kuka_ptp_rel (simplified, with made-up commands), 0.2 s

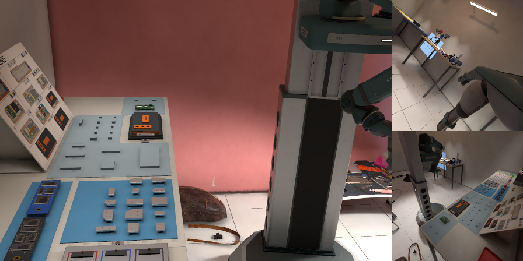R joints -36 97 133 -115 3, 279 181 20, 37 30 -88, 73 49 47, 96, tips 15 -12 123, 21 106 124, 4 106 125. Torso joints 803. Base. Camera 1352 -343 527, -92 -6 -38, -7 100 3

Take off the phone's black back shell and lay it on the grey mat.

GRIP(91.1)
SET_index({index_x -3.0, index_y 0.0, index_z 0.0})
SET_middle({middle_x 0.0, middle_y -30.7, middle_z -8.0})
